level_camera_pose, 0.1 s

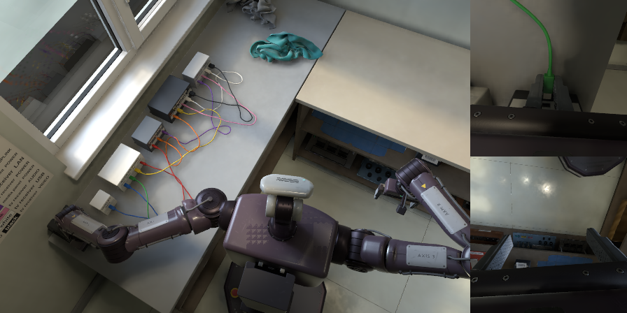R 447 1328 435, 0 100 0, -95 0 30, 110. L -696 1517 358, -2 100 1, -49 0 -87, 14. Base. Camera 1561, -8 90 42, 100 8 0
R612832359500600500405500530110 L326879339498600501451500413014 B500500500

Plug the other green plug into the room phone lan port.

L325879340498600501451500413000
